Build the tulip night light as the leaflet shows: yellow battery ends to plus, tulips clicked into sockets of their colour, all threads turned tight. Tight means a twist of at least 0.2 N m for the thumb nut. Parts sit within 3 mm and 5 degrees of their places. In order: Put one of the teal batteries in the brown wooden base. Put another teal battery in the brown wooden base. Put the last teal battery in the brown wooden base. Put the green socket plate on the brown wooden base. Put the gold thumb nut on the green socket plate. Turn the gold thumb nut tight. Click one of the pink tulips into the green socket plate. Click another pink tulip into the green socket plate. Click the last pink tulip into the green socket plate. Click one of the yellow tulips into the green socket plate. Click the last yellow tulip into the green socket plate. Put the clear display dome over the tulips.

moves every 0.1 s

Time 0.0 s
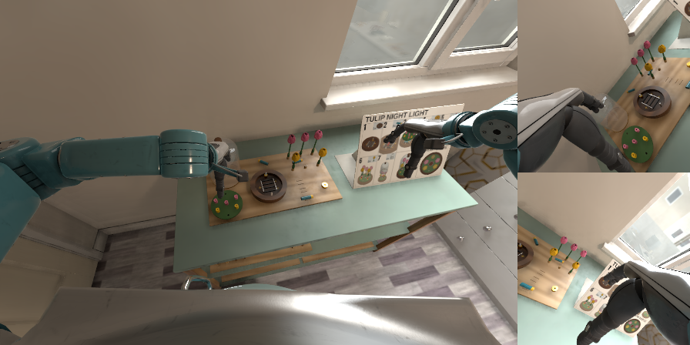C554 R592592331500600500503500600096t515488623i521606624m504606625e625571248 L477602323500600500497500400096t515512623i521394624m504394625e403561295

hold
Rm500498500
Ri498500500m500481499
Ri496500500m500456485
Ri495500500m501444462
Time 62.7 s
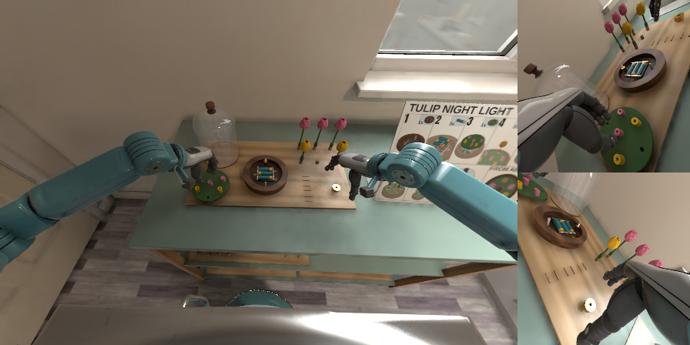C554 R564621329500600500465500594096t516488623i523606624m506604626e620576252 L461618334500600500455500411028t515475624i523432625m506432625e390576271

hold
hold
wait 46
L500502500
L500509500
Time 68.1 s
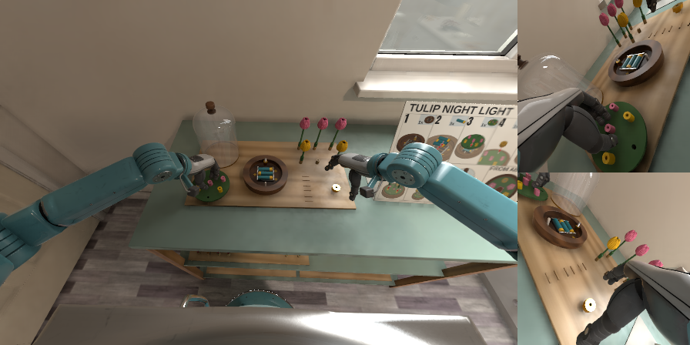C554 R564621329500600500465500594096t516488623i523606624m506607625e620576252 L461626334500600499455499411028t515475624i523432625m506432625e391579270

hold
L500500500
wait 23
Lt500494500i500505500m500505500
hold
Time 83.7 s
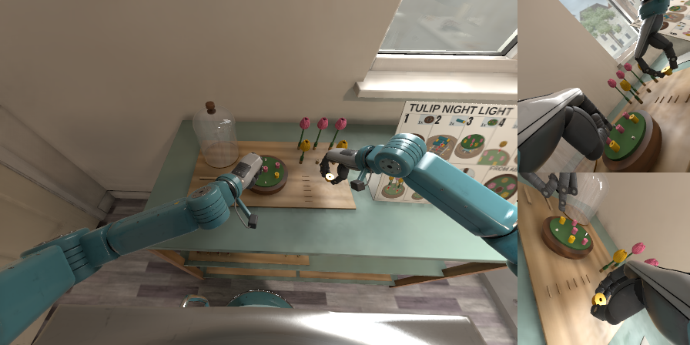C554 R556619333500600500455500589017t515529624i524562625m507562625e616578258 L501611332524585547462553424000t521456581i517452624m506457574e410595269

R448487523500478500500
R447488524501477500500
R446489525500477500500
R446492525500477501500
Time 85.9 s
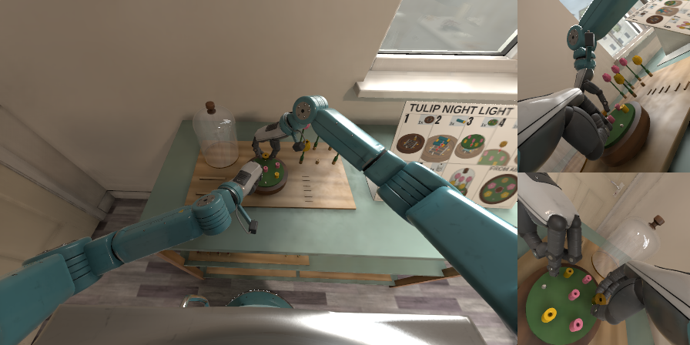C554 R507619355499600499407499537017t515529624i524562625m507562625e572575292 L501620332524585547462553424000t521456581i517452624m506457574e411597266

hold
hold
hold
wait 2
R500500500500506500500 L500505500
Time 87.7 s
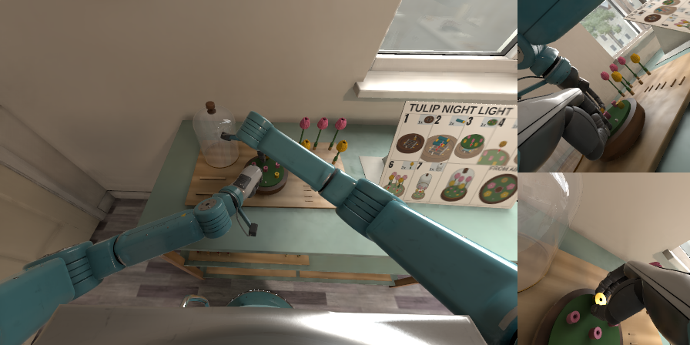C554 R507620355499600500553500585017t515530624i524562625m507562625e553582288 L501623332525584548462554425000t521456581i517451625m506457574e411598264

R500500500500529499500e477478511
R500500500500517499500
Li501503499
R500500500499501500500 Li501504499
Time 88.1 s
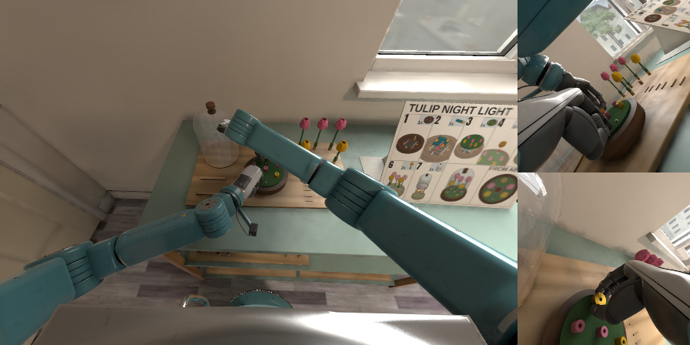C554 R507620355500600501569499572017t516530624i524562625m507562625e547576291 L501623332525584548462554425000t521456581i517451625m506457574e411598264

hold
Rt501512497i499493498m499495498
Rt500504499i500498499m500498499 Li500503499
Rt500499500i500501500m500501500
Rt500499500
Rt500498500i499502500m500502500
Rt500498500i500502500m500502500
Rt500497500i500503500m500503500
Rt500499500
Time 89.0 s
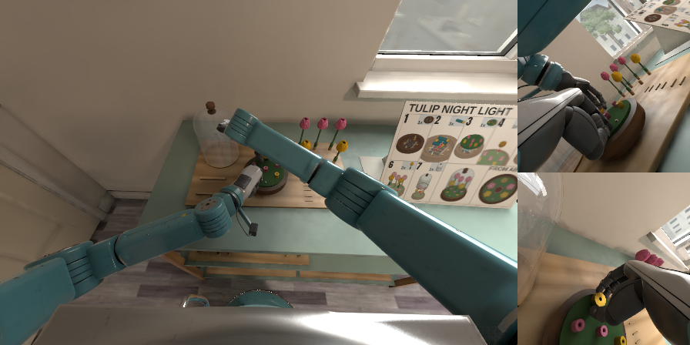C554 R507620355500600500569500572023t516527624i524565626m507565625e547576291 L501624332525584548462554425000t521456581i517452625m506457574e411598264

R500500501500498500500i500502500m500502500
R500500502500488500500e517499505
R500501502500476500500
R501501501500462500500e544502503
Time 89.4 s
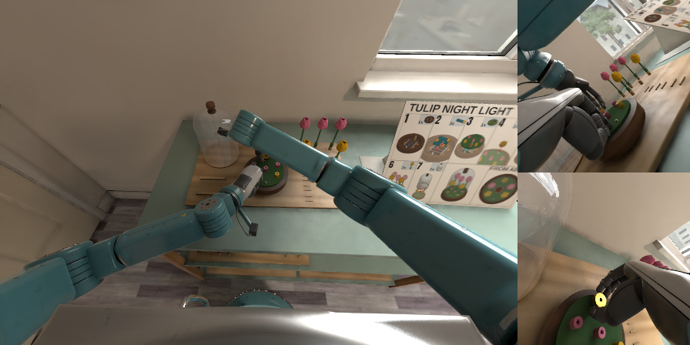C554 R507620355501600500560500580026t516526624i524568626m507567625e553576292 L501623332525584548462554425000t521456581i517452625m506457574e411598265

R501501500499451501500
R501500500499446501500
R501501501499445500500t499500500
R500501501500445500500
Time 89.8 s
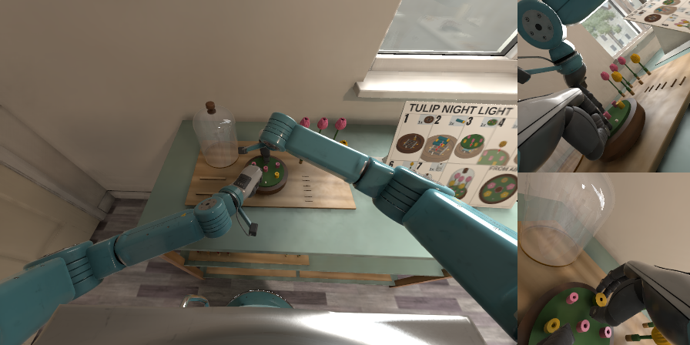C554 R507620355501600500484501599026t516526624i524568626m507567625e572576291 L501623332525584548462554425000t521456581i517452625m506457574e411598265

R500500501500446501500
R501500502500449501500
R501500502499452501500 Li501504499
R501499502499454501500
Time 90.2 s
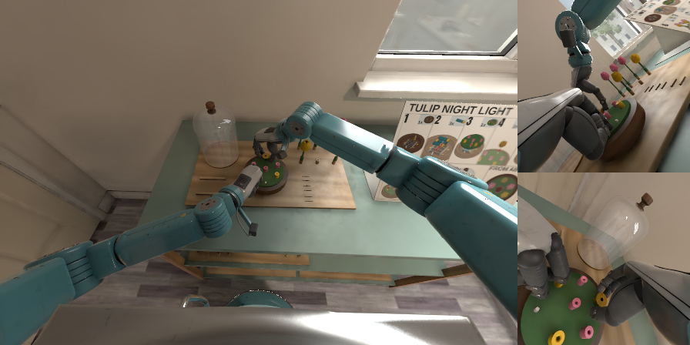C554 R507620355502600500426501568027t515526624i524568626m507567625e579570293 L501623332525584548462554425000t521456581i517452625m506457574e411598265

R500499502499455501500
R500500502500457501500
R499500502500463501500
R499500501500473501500
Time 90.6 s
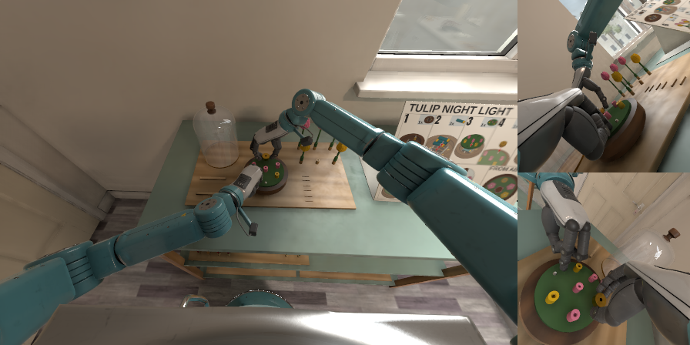C554 R507620355500600500401500511027t515526624i524568626m507567625e568566297 L501623332524584548462554425000t521456581i517452625m506457574e411598264

R500500500500486500500
hold
hold
Li500504498
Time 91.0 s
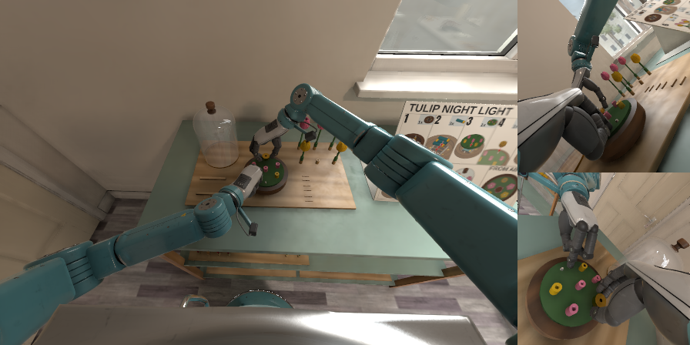C554 R507620355500600500400500493027t515526624i524568626m507567625e563564299 L501623332525584548462554425000t521456581i517452625m506457574e411598265

R500501501500500500500
Ri500498500m500499500 Li500505498
R500501501500501500500t500504500i500495500m500495500 Li500502499
R500501501500503500500
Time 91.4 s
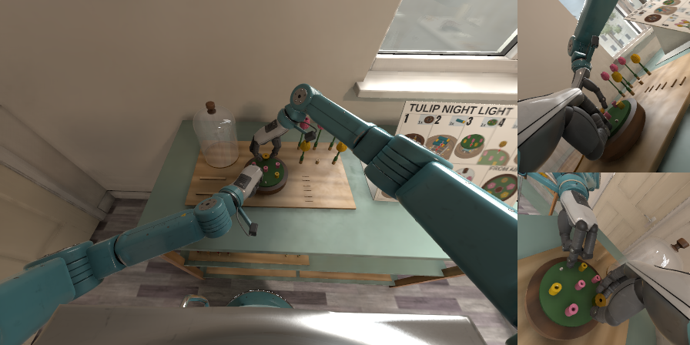C554 R507620355500600500400500494023t515527624i524565626m507565625e563564299 L501623332525584548462554425000t521456581i517451625m506457574e411598265

R501501501500509500500t500504500 Li500503499
R501501501500515500500t501504499i499497499m500498499e521504497 Li500501500
R501501502500526500500t502514496i499493498m499494497 Li500502500
R501501501500536500500t503521493i498489496m499490495 Li500505498
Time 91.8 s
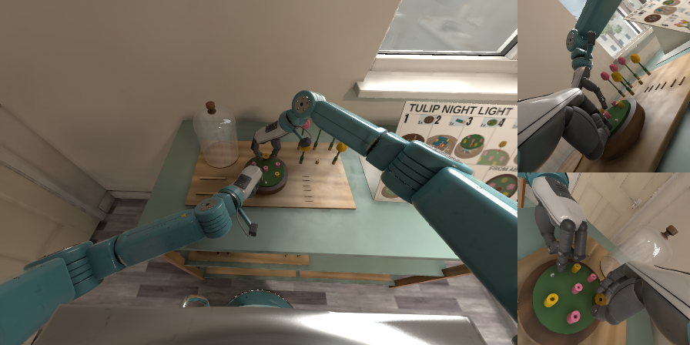C554 R507620356501600500403501523018t515530624i524563625m506563625e571566297 L501624332525584548462554425000t521456581i517451625m506457574e411598264

R500501500500542500500t503522492i498488496m499490495e529512489 Li501507498
R500500501500545501500t502521493
R500500501500545501500m500490496
R500500501500547501500
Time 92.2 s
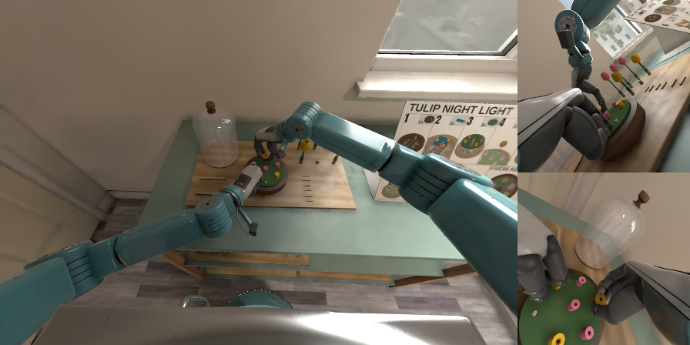C554 R507620355501600500429501571017t515530624i524562625m506563624e580570293 L501623332525584548462554425000t521456580i517452625m506457574e411598265

R500500501500551500500t502519493i498489496m500491496
R500500501500554500500t502517495i498490497m500492497
R500500502500556500500t502516495i498491497
R500500502500557500500t502515495m500493497
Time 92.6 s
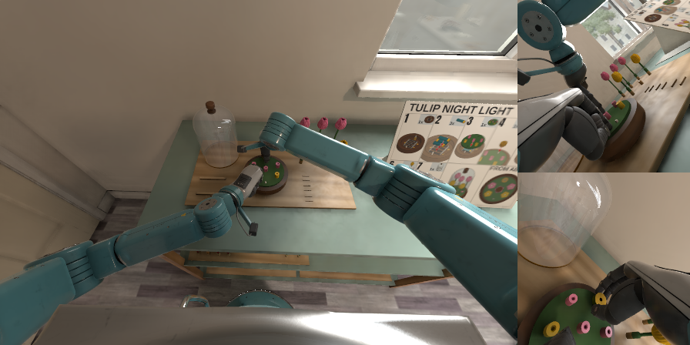C554 R507620355500600499498501600017t515530624i524562625m506563625e570575292 L501623332525584548462554425000t521456580i517452625m506457574e411598265

R500500501500557499500i498492497e447500502
R500500500500549499500t502515496m499494498e452491504
R500500500500537499500i499493498e464484505
R500500500500522499500t502517495i499492497m500493497
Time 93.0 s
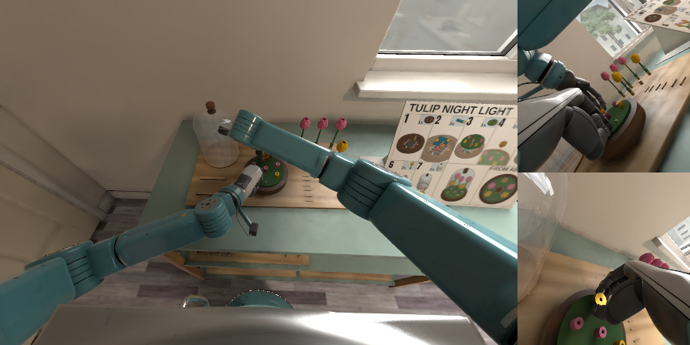C554 R507620355500600500566500575018t515530624i524563625m506563625e552573294 L501623332525584548462554425000t521456580i517452625m506457574e411598265

R500500500500510499500t501511497i499494498m500495498
Rt501510497
Rm500495498
hold
R500500501500498500500t501505499i500497499m500498499e504496503
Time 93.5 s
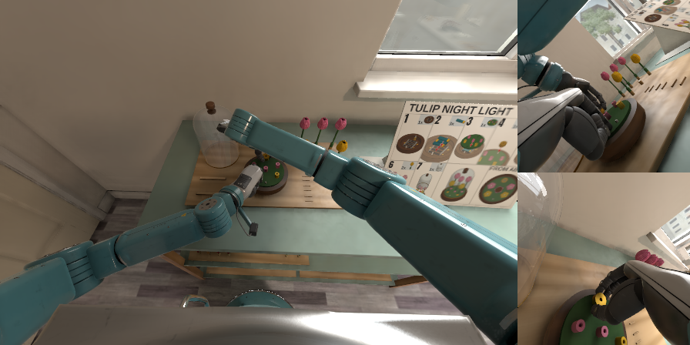C554 R507620355500600500569500572018t515530624i524563625m506563625e549572294 L501623332525584548462554425000t521456580i517452625m506457574e411598264

R500500501500495500500t500501500i500501500m499500500e508495504
R501500501500486500500t500499500m500501500e519496505
R501500501499474500500t500498500i500502500m500502500
R501501501499463500500t500498500i500502500m500502500
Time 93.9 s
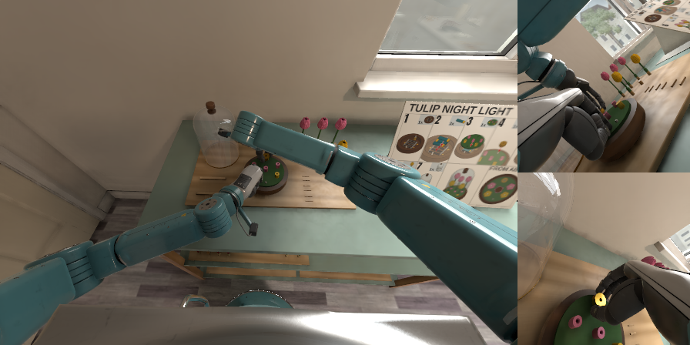C554 R507620356500600500553500585022t515528624i524564625m506564625e556571295 L501623332525584548462554425000t521456580i517452625m506457574e411598264

R500501501499454500500i500502500m500502500e546497500
R500501500500449500500t500499500
R501500501500448501500 Li501506497
R501501501499449501500i500501500m500501500
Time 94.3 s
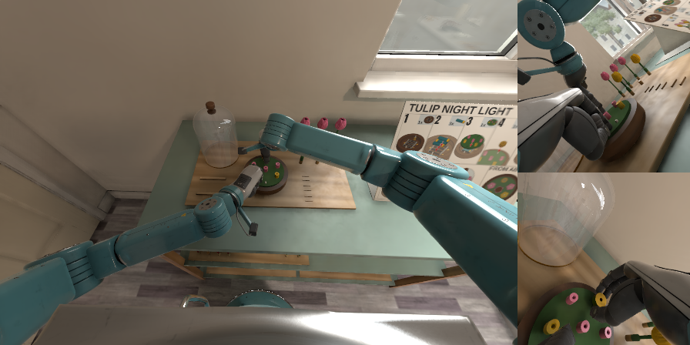C554 R507620355501600500485500599025t515526624i524566625m506566625e574569295 L501623332525584548462554425000t521456580i517452625m506457574e411598265

R500500501499449501500 Li501508497
R500500501500452501500i500501500m500501500 Li501508497
R500499502500455501500
R501500502500457501500i500501500
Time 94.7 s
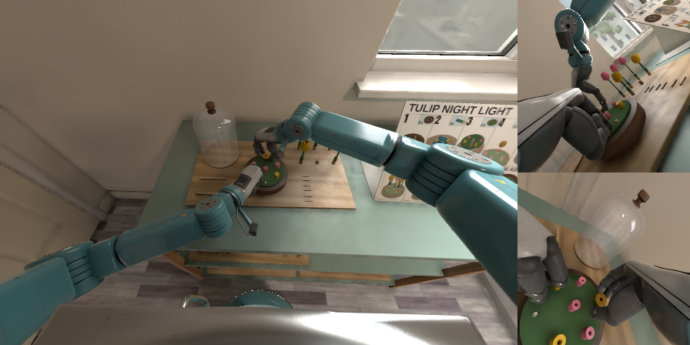C554 R507620355501600500430501572026t515526624i524567625m506567625e581565295 L501623332525584549462554425000t521456580i517452625m506457574e411598264

R500500502500458501500 Li501507497
R500501501500459500500
R499500500500462500500
R499500500500467500500 L499510499
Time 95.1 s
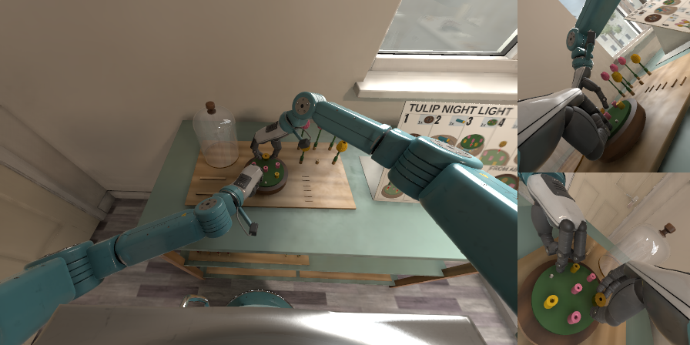C554 R507620355501600500401500513026t515526624i524568625m506567625e572563298 L501623332525584549462554425000t521456580i517452624m506457574e411598264

R500500501500477500500
R500500501
Li501508496
R500501501500500500500
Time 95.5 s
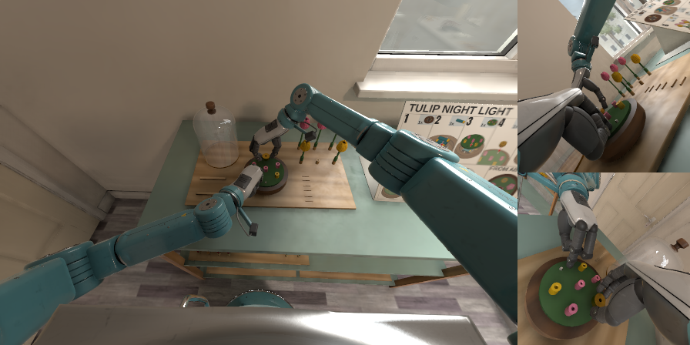C554 R507620355500600500400500493026t515526624i524568625m506567625e564562299 L501623332525584549462555425000t521456580i517452625m506457574e411598264

R500501501
Li501507497
Li503514494
Li503515494
R501502501 Li503515493
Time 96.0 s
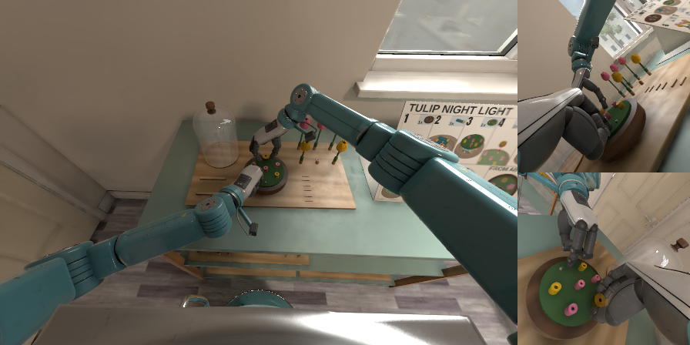C554 R507620355500600500400500493026t515526624i524568625m506567625e564562299 L501623332525584549463555425000t521456580i517452624m506457574e411598264

Li502512495
Li503513494
hold
hold
R500500501500502500500t500502500i500498500m500498500
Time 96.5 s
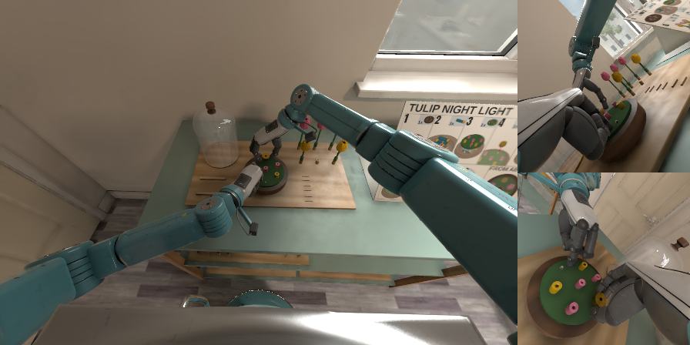C554 R507620356500600500400500493026t515526624i524568625m506567625e564562299 L501623333525584549463555425000t521456580i517453624m506457574e411598264

R500500500500505500500t500504500i500496500m500496500
R500501500500510500500t500504500i500496500m500496500e516500499
R500501500500517500500t501504500i499499500m500499500
R501501501500528499500t502517495i499493498m500493497
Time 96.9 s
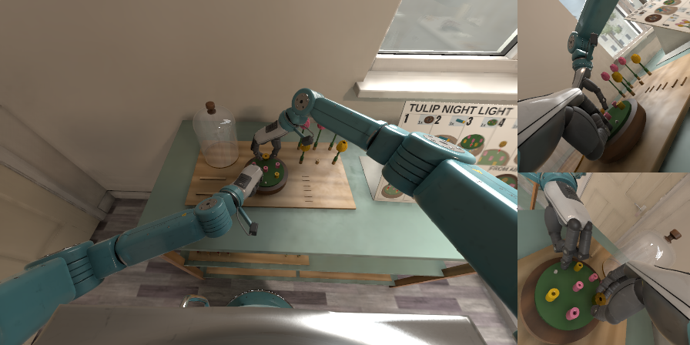C554 R507620356501600501401501513020t515529624i524565625m506564625e570562298 L501623333525584549463555425000t521456580i517453624m506457574e411598264

R501501501500538500500t504531487i498486495m500487493 Li503513494
R500501500500541501500t504532486i498484494m499485493e527502493
R499500500500541501500t503530487i497483494
R499500500499540501500t503528488
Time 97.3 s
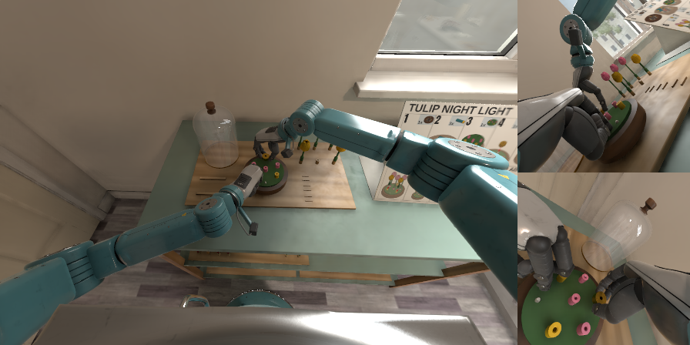C554 R508620355501600500425501566016t514532624i524564625m505562624e581563296 L501623333525584549463555425000t521456580i517453624m506457574e411598264

R499500501500543501500t504526489i497485495m500487495
R499500501500548500500t504523491i498487496m501489496
R499500502500552500500t503519493i498490497m501491497 Li503513493
R499500502500554500500t503517494i498491497m500493497
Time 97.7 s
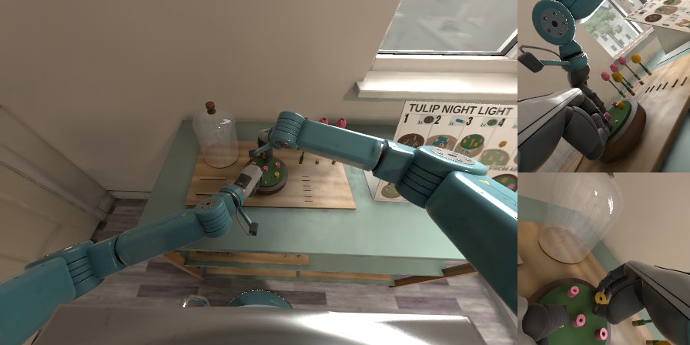C554 R507620355500600499484501599017t514531624i524563625m506562624e577567295 L501623333525584549463555425000t521456580i517453624m506457574e411598264

R500500502501556500500t503515495i498493498m500494498 Li503513494
R500500502500557499500t503514496i499494498m500495498e449505502 Li502511495
R500500501500551499500
R500500501500540499500t503517495i499493498m500494498e458492502 Li502512494
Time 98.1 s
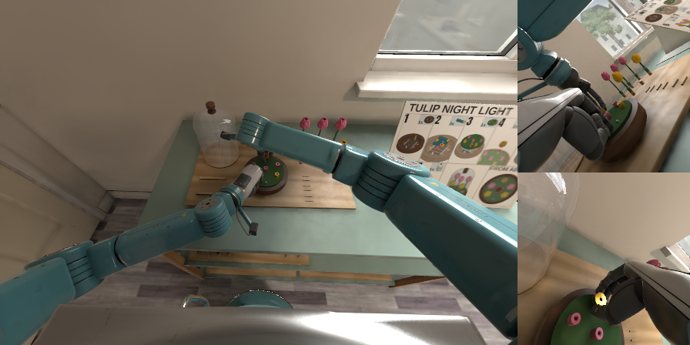C554 R507620355499600500556500583017t514530624i524563625m506562624e558570296 L501623333525584549463555425000t521456580i519454624m506457574e412598265

R500500501500526499500t504519494 Li501513494
R501500501500512499500t505520494i498492498m499492497
Li501513494
R501500501499501500500 Li501513493
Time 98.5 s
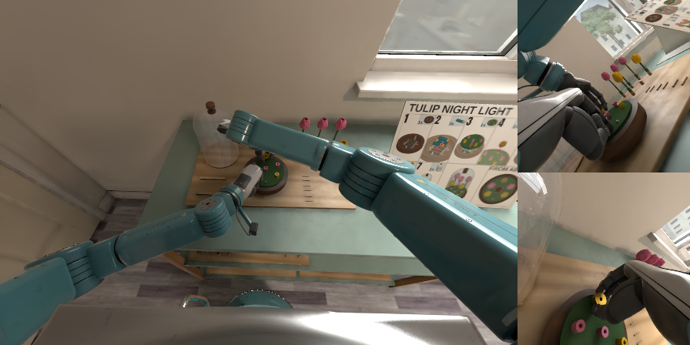C554 R507620355500600501568500573017t514531624i523563625m506562625e551568296 L501623333525584549463555425000t521456580i518455624m506457574e411598265

Rt504518494m500494497
Rt503517495i499492498
R501500502499499499500t502510498i499496499m500497499e501495503 Li503514493
R501500502499496499500t500501500i500499500m500499500e504493504
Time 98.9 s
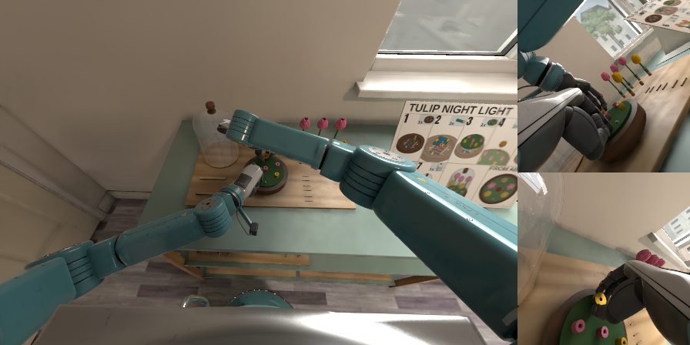C554 R507620355500600500568500574018t515530624i523563625m506562625e551567297 L501623333525584549463555425000t521456580i518455623m506457574e411598265

R501500502499489500500t500499500i500501500m500501500
R501500501499477500500t500499500i500502500m500502500
R501501501499465500500t500499499i500503500m500503500e537497502
R501501501500456500500t500499499i500503500m500503500
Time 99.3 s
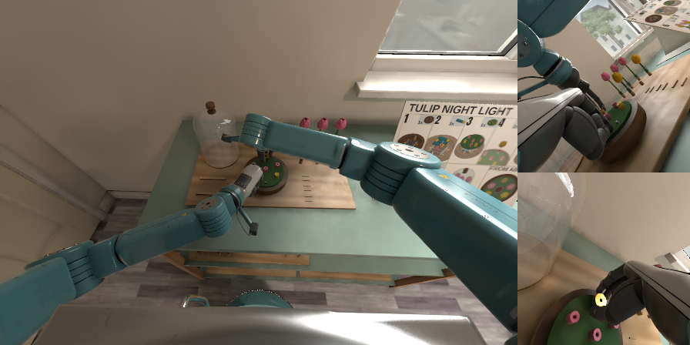C554 R507620356500600500535500594024t515526624i523566625m505565625e561566297 L501623333525584549463555425000t521456580i518456623m506457574e411598265

R501501500500451500500
R501501500499449499500e542491498
R501501500499449499500
R501500501499451500500
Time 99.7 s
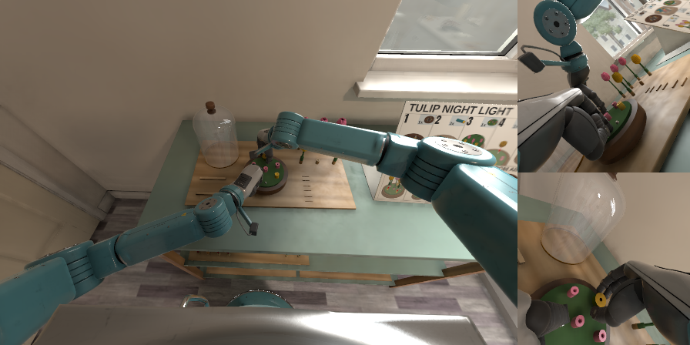C554 R507620355501600500463500593025t515526624i523567625m506566625e578563297 L501623333525584549463555425000t521456580i518456623m506457574e411598264

R501500500499453501500m500501500
R501500501499457501500m501501500
R500500502500460501500t500499501i500501500
R500499503500462500500
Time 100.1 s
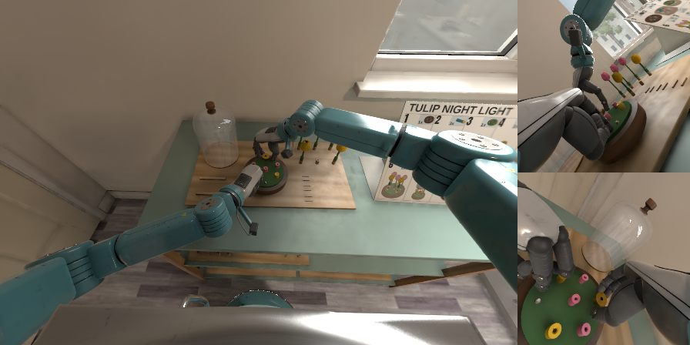C554 R507620355501600500416500555026t515526624i523567625m506567625e582560297 L501623333525584549463555425000t521456580i518456623m506457574e411598265

R500499502499462500500m500501500
R500500501499461500500
R499501501500465501500
R499501500500471501500
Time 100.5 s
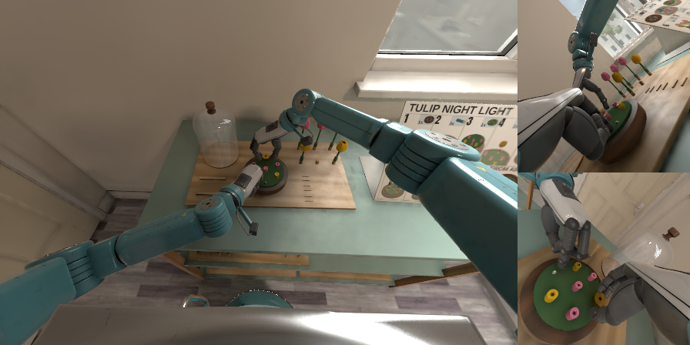C554 R507620356500600500400500506027t515525625i523568625m506568625e571561299 L501623333525584549463555425000t521456580i518456623m506457574e411598265

R500501500500482500500
R500500500
hold
hold
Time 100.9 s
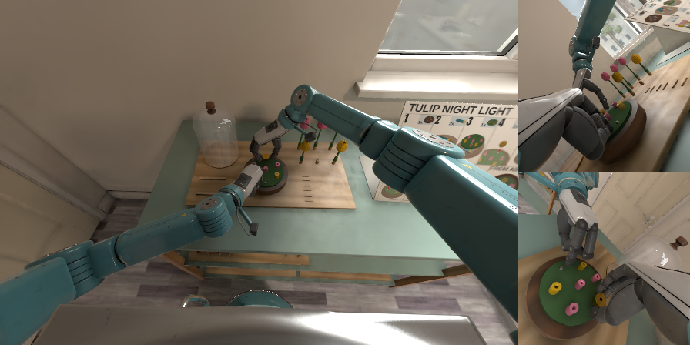C554 R507620355500600500400500495027t515525625i523568625m506568625e565560300 L501623333525584549463555425000t521456580i518456623m506457574e411598265

R500501501500502500500t501503500i500498500m500499501
R500501500500505500500t501506500i500495500m500496501
R500501500500510499500
R500500500500517500500t500505499i500498500m500497499e522499498
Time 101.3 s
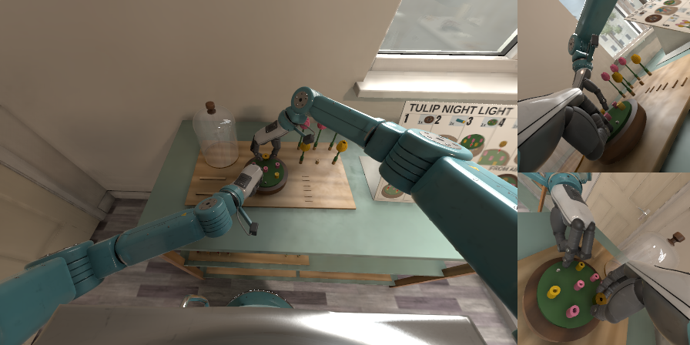C554 R507620355501600500400501506021t515529625i524564626m506565626e568561299 L501623333525584549463555425000t521456580i518456623m506457574e411598265

R500501501500526500500t501517494i499493497m500493496
R500501501500534500500t503528489i498488496m499488494
R500500500500538500500t503524491i498489496m499490496
R499500500500538501500t503524490i498488496e518502495
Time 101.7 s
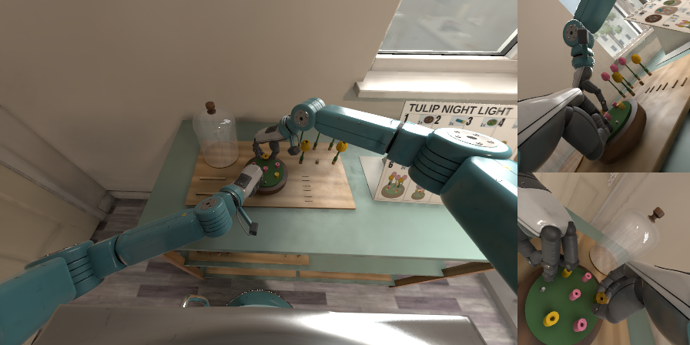C554 R507621355501600500415501552017t515532624i524564625m505564624e580559298 L501623333525584549463555425000t521456580i518456623m506457574e411598265

R499500500500539501500t504525490i498487496m500490496e509510494
R499500501500542500500t504524491i498488496
R499500501500546500500t504523491
R499500502500550500500t503521492i498489496m500491496 Li503512494
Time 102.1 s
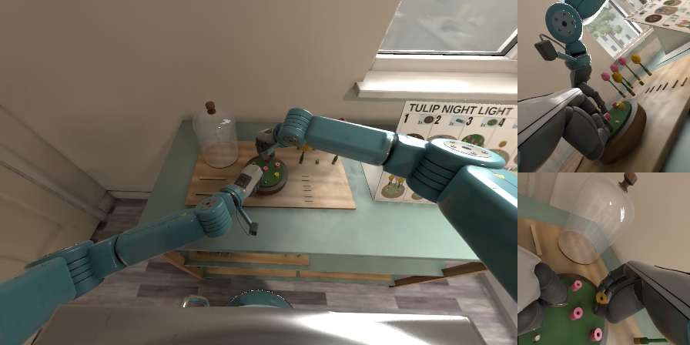C554 R507621355500600499461501592017t515532624i523564625m506564624e580563296 L501623333525584549463555425000t521456580i518456623m506457574e411598265

R500500502500553500500t503519493i499490497m500492497
R500499502501555500500t503518493i499491497m500493497
R500499502501556499500t503518494e452506503
R500500502500554499500m500494498
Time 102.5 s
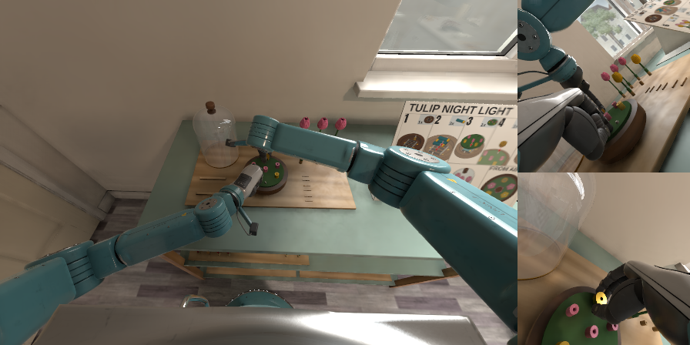C554 R507620355499600500528500596017t514531624i524563625m506563624e565568297 L501623333525584549463555425000t521456580i518456623m506457574e411598265

R501499501500543499500t503520493m500493497e455496501
R501499500499530499500t504521492e468490502 Li503512494
R501499501499516499500
R501499501500506499500t504522492i498491497m500492497
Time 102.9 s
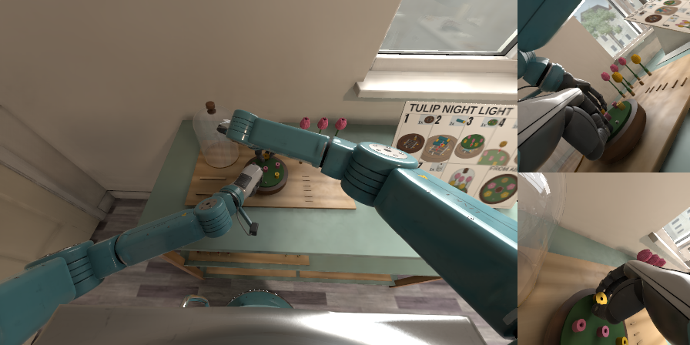C554 R507620355499600500568501573017t514532624i524563624m506563624e552566297 L501623332525584549463555425000t521456580i518456623m506457574e412598265

Rt504523492i498489497m500491497
Rt505524491m500491496
Rt503517495i499492498m500494498
R501500501499497500500t501505499i500498499m500498499
